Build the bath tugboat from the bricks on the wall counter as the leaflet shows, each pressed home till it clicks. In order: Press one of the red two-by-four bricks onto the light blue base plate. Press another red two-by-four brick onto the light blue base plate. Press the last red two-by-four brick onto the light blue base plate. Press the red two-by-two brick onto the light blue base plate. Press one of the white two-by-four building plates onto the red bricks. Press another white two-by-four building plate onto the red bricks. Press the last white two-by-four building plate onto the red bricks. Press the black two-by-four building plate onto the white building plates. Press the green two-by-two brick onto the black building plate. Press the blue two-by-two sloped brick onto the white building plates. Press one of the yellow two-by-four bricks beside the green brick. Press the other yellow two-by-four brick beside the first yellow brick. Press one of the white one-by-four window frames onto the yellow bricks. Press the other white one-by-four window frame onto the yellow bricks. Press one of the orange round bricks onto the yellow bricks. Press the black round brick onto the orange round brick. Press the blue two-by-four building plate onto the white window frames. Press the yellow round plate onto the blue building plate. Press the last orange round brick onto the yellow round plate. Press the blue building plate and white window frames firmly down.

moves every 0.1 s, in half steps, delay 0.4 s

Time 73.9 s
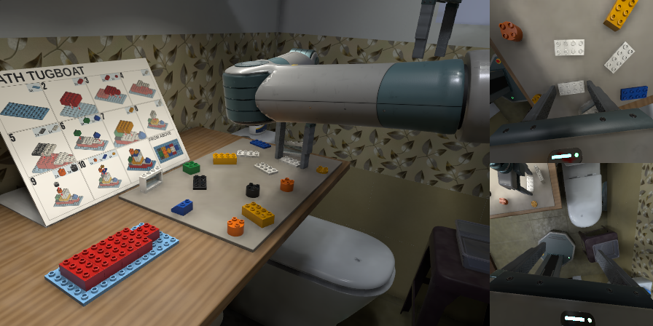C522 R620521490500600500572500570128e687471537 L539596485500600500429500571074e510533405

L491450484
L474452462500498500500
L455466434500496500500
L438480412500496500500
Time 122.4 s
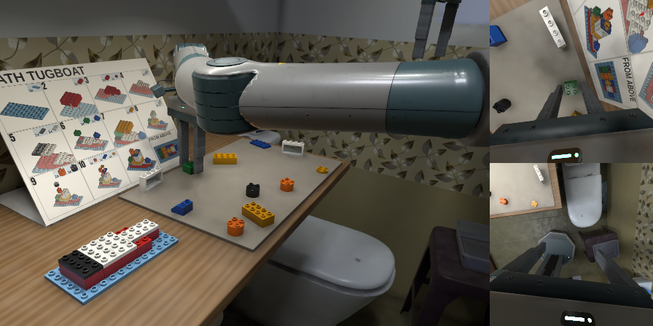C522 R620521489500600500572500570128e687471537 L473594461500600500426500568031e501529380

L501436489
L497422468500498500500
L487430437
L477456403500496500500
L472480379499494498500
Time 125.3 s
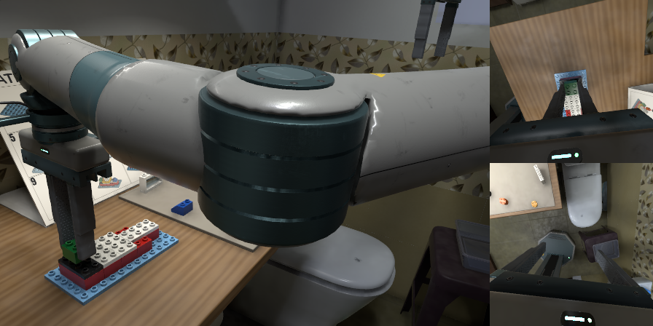C522 R620521489500600500572500570128e687472537 L447585359500600499415501553030e513522304

hold
hold
hold
L502496501
hold
hold
L504496501
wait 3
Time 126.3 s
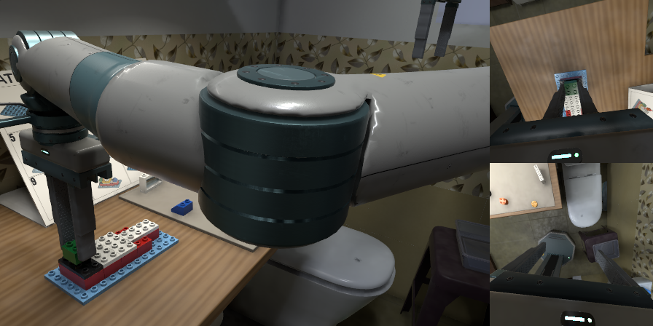C522 R620521489500600500572500570128e687472537 L448585359500600499415501553030e513522304

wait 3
L502502499502500501500
L501508498
L501510498
L502508499
L502506501
L502506501
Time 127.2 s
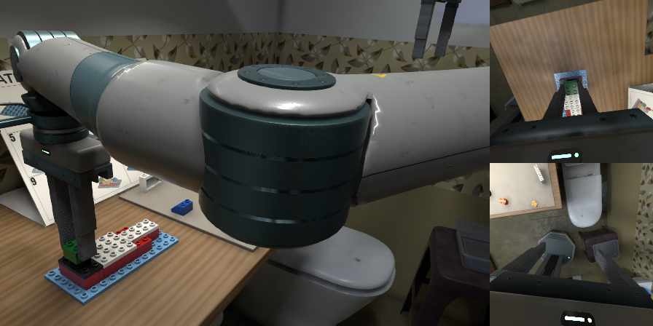C522 R620521489500600500572500570128e687472537 L448586359500600500415500553030e513522304

L502510501
L502516499
L502522499
L502526499
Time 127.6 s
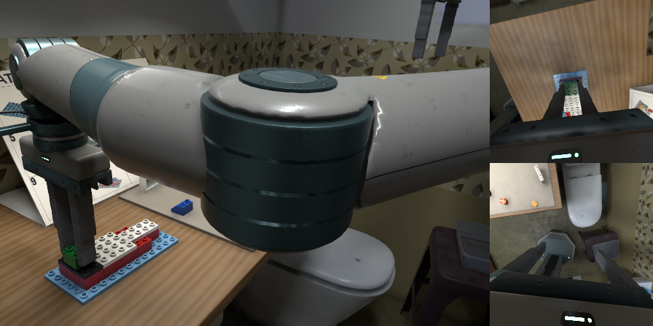C522 R620521489500600500572500570128e687472537 L447588359500600501415500553030e513522303

hold
hold
hold
L504520499
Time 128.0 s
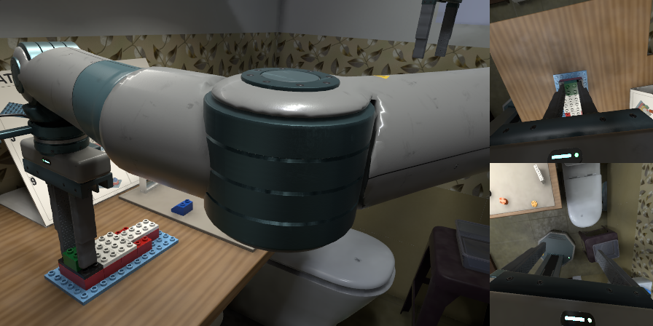C522 R620521489500600500572500570128e687472537 L447588359499600501415499553030e513523303

L504510499
L504500499
L504498499
hold
hold
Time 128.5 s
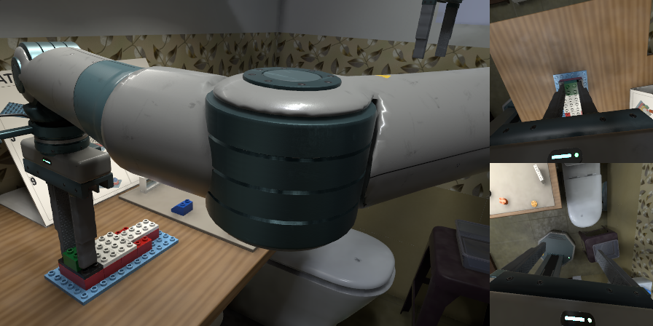C522 R620521489500600500572500570128e687472537 L447588359499600501415499553030e513523304

hold
hold
L502498501500500500512
hold
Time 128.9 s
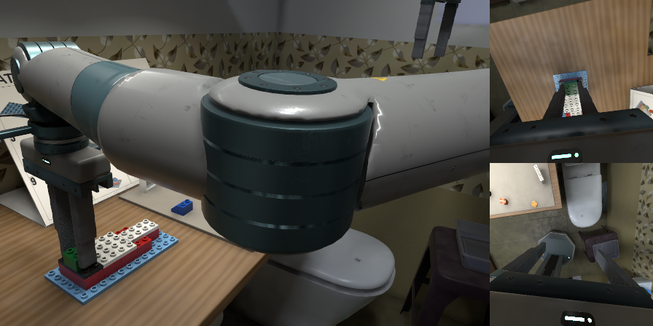C522 R620521489500600500572500570128e687472537 L447588359500600500415499553030e513523303

hold
hold
L504494499
L504476499
L504458501500498500500
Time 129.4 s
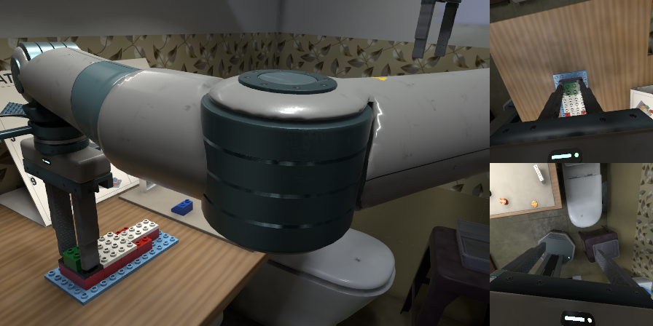C522 R620521489500600500572500570128e687472537 L447589359500600500415500553042e513523303

L510450512500490500500
L517456528500476500500
L531474555498452501500e485492521
L545494579498430501503
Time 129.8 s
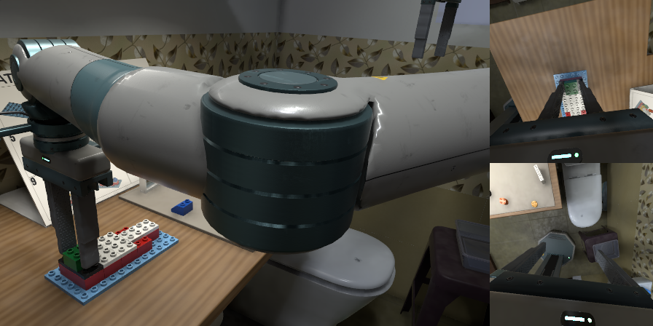C522 R620521489500600500572500570128e687472537 L448587359500600500415500553042e513522303

L556508596500414500500
L561514605502406499500
L563514606502402499500
L564514608501402498500
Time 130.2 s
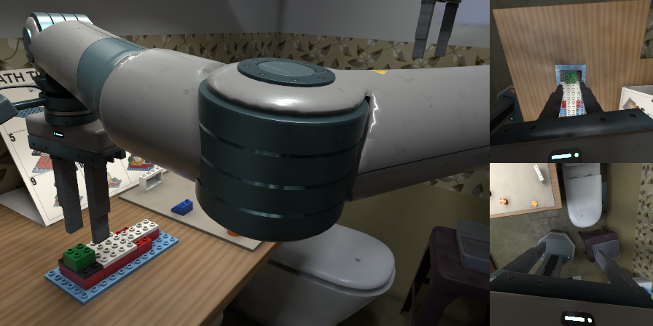C522 R620521489500600500572500570128e687472537 L451581365500600500407500536042e512521305

L562512609499402498500
L562512609500402500500e473508564
L557512600500410500503e475506568
L551510587502420499500
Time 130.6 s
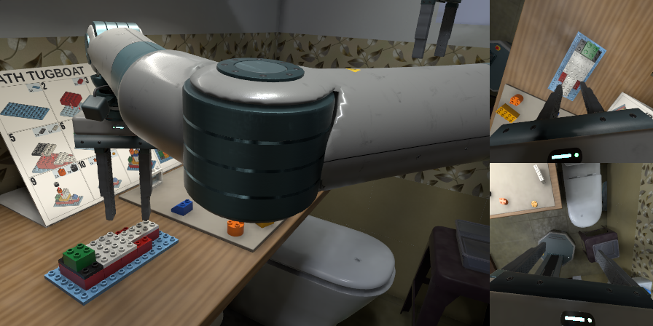C522 R620521489500600500572500570128e687471537 L461583383499600500402499481045e509522311

L542506569502436499500
L532506551502452499500
L521502534500470500500
L512500519500482500500
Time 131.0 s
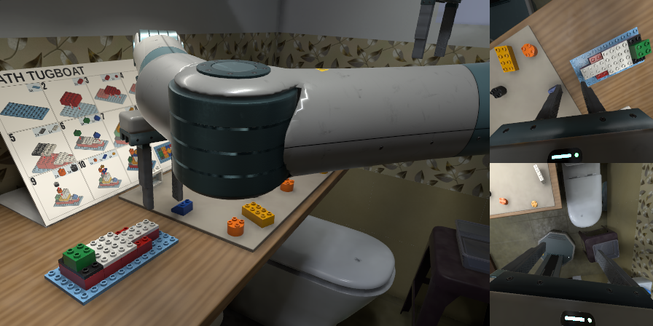C522 R620521489500600500572500570128e687472537 L471586401500600499428499431048e504524322

L507498510
L506498507501494502500
hold
hold
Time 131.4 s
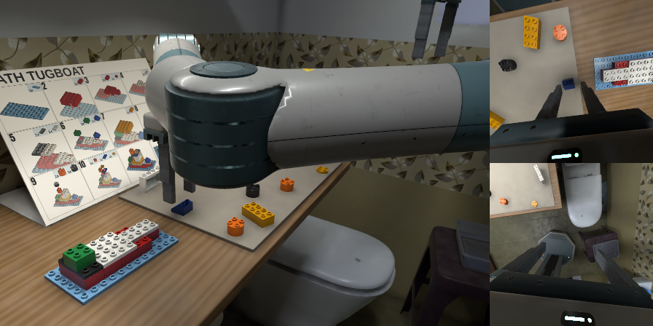C522 R620521489500600500572500570128e687471537 L476587410500600500449500414048e502525329

hold
hold
hold
hold
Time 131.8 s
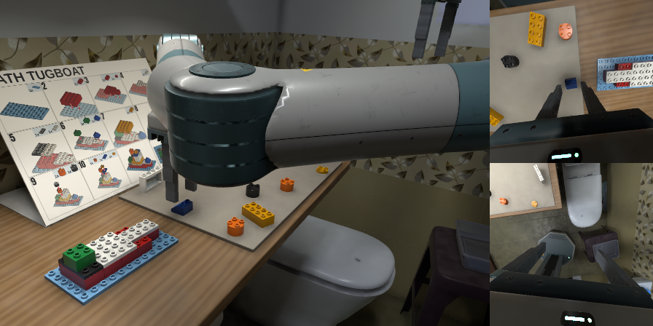C522 R620521489500600500572500570128e687471537 L476587411500600500453500412048e502525330

hold
L502516499500498500500
L502534501500496500500
L502544501
L502540501
L502524499
L504510499500500500460
L504500499500500500460
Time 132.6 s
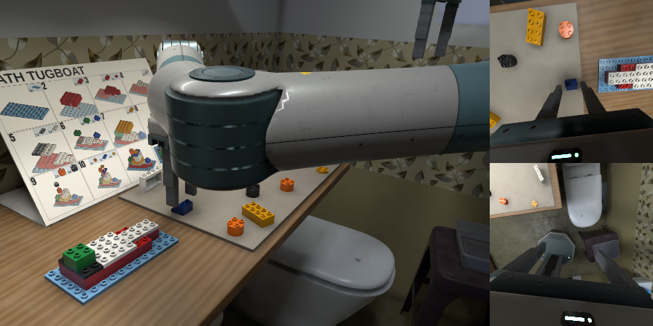C522 R620521489500600500572500570128e687471537 L476591411500600500454500411048e502526330

L502498499500500500460
L502498499
L502494501
L502476501
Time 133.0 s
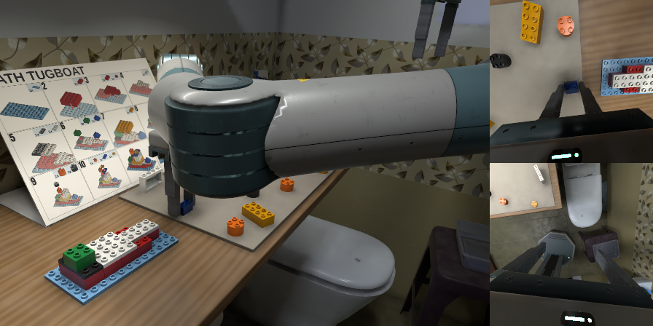C522 R620521489500600500572500570128e687471537 L476595411500600500454500411030e502528330

L501454498500506500500
L498446486500524500500
L492450473500546500500
L486464460500572500500
L479476450500592500500
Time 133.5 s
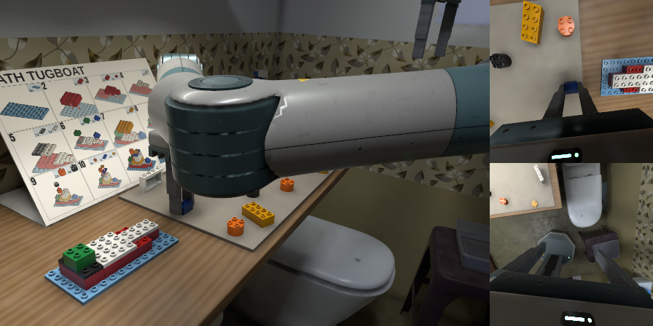C522 R620521489500600500572500570128e687471537 L476595411500600500454500411031e502528330

L476486442500606500500e511488466
L476490440500610500500e512488463
L476488440500610500500
L476488442500608500500
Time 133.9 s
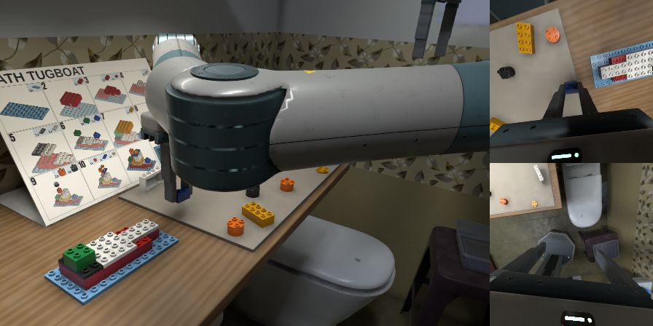C522 R620521489500600500572500570128e687471537 L475586408500600500434500424031e503525327

L477488444500606500500
L480490448500598500500
L485496457498582501500
L488502466498562501500
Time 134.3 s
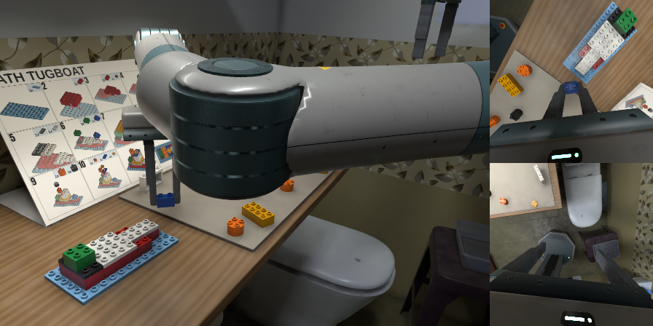C522 R620521489500600500572500570128e687471537 L470585397500600500402500479031e505523320

L494512481498538501500
L497518490500518500500
L501516498
hold
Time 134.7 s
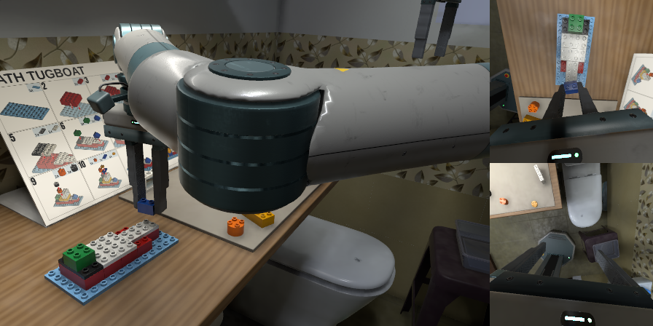C522 R620521489500600500572500570128e687471537 L466583388500600500407500538031e508522314

hold
hold
hold
hold
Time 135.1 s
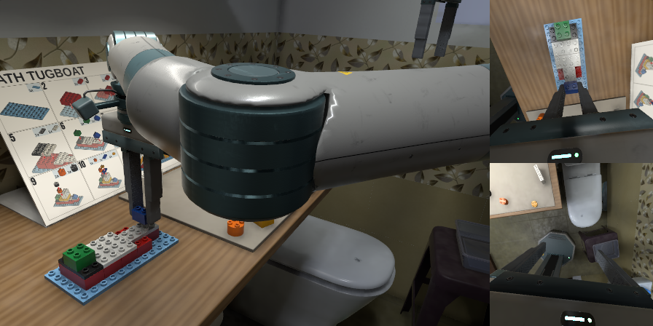C522 R620521489500600500572500570128e687471537 L465586386500600500415500553031e508523313

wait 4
L502502499
L502506499501502502500
L502508499
L502506499
L502506501
L502506501
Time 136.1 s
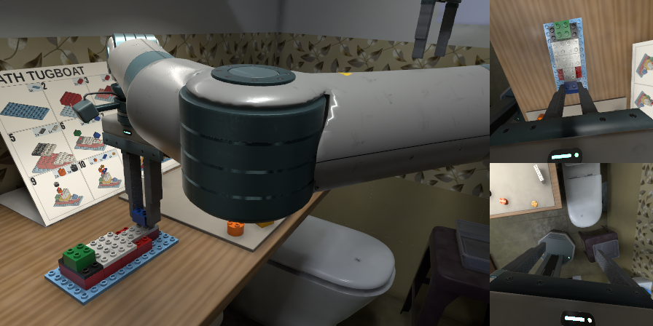C522 R620521489500600500572500570128e687471537 L465587386500600500415500553031e508523313

L504510501
L504516499
L504522499
L504524499
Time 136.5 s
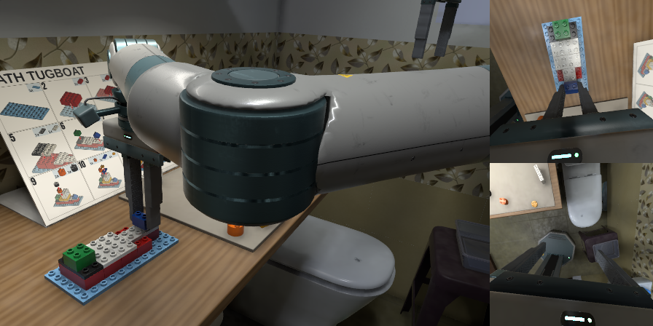C522 R620521489500600500572500570128e687471537 L465589386500600500416500554031e508524312

hold
L504522499
hold
L504520499
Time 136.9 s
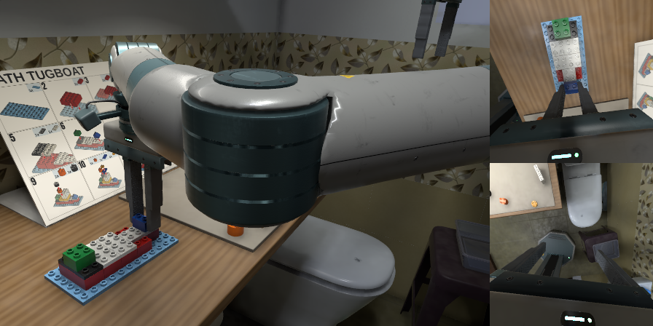C522 R620521489500600500572500570128e687471537 L465590386499600500416499553031e508524312

L504510499
L504500499
L504498499
hold
hold
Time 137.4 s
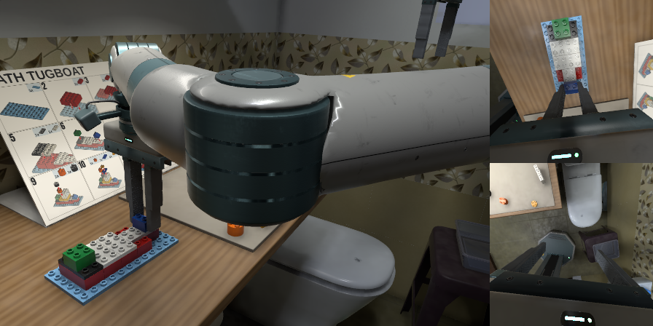C522 R620521489500600500572500570128e687472537 L465590386499600500416499553031e508524312

hold
hold
hold
hold
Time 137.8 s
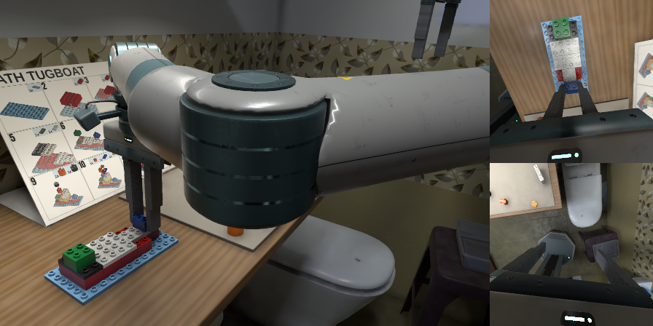C522 R620521489500600500572500570128e687472537 L465590386499600500416499554031e508524312

L502498501499500498511
hold
hold
hold
L504484499
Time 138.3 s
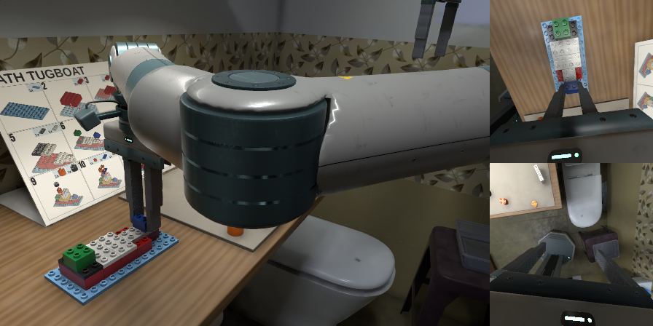C522 R620521489500600500572500570128e687471537 L465590386499600500416499554032e508524312

L504460499
L511444503501500502504
L528444510500504500500
L557462523500508500510e498486501
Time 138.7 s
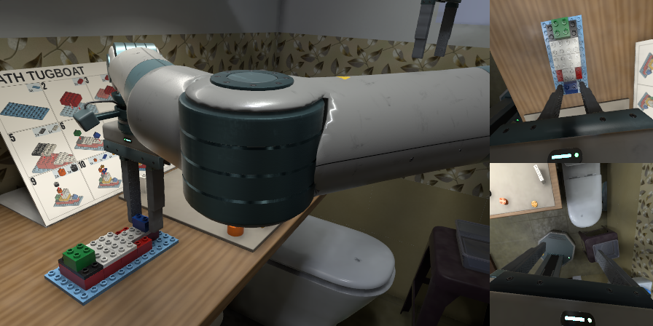C522 R620521489500600500572500570128e687471537 L465590386500600500416500554042e508524313

L588486536500514500500
L612506546500520500508
L624516550500522500500
L629518553499524498509
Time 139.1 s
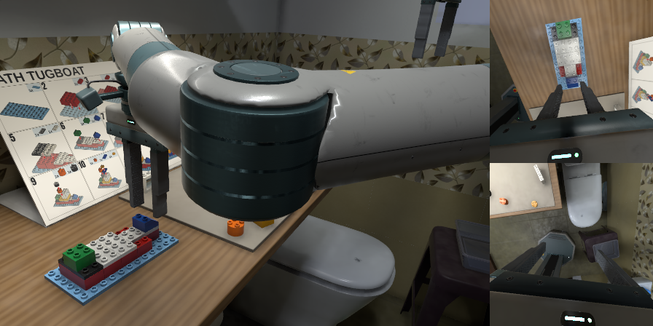C522 R620521489500600500572500570128e687471537 L467582387500600500416500555053e508523312

L629518553499522498500
L624518550499522498506
L617516548501520498500
L600512541501518498503e484502543
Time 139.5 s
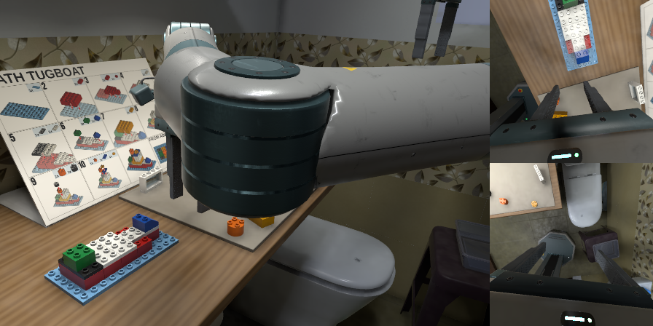C522 R620521489500600500572500570128e687472537 L486582394499600500423499564070e508522312

L576510531501514498500e487502533
L550506520
L531502512499504498500
L518500505
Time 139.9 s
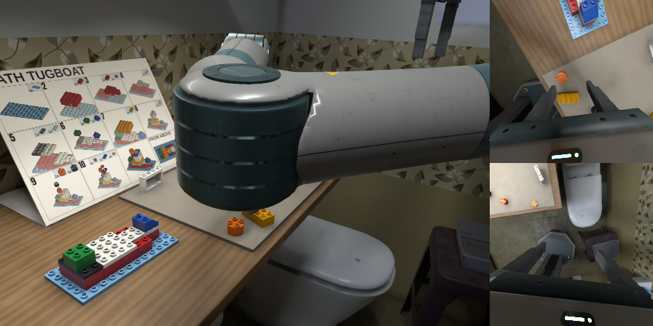C522 R620521489500600500572500570128e687471537 L506586403499600500432500573079e506524318

L509500502500502500500
hold
L502498499
hold
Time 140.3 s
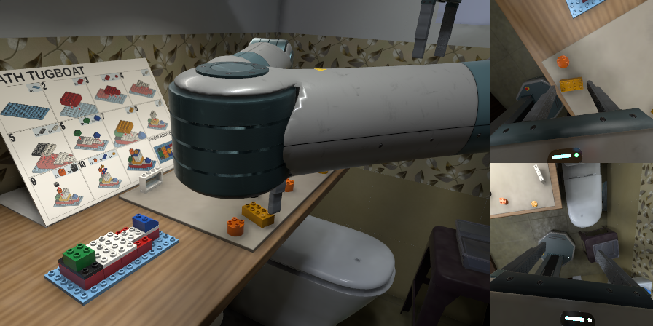C522 R620521489500600500572500570128e687471537 L515587407500600500436500577079e504524322

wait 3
L500516500
L500532500
L500540500
L500534500
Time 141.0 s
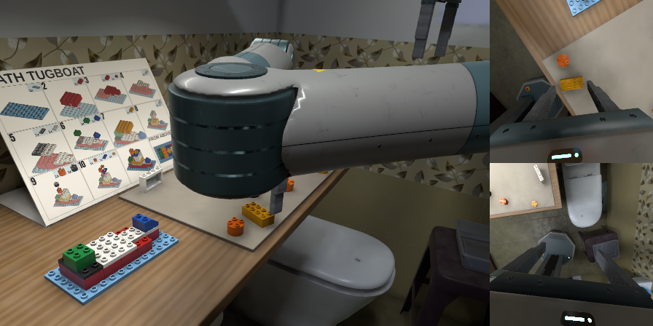C522 R620521489500600500572500570128e687471537 L515587407500600500436500577079e504524323

L502520499
hold
hold
hold
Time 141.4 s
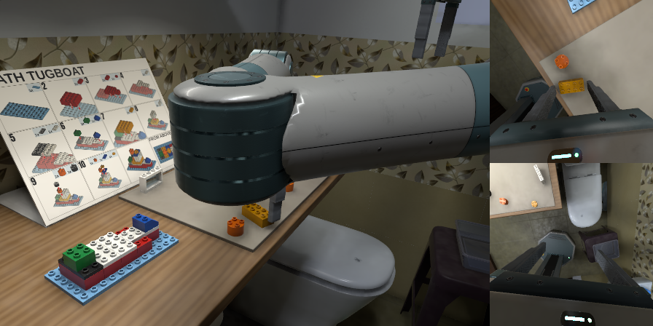C522 R620521489500600500572500570128e687471538 L515592407500600500436500577079e504526323

L502498499500500500460
L502498499500500500460
L502498499500500500460
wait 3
L502498499500500500460
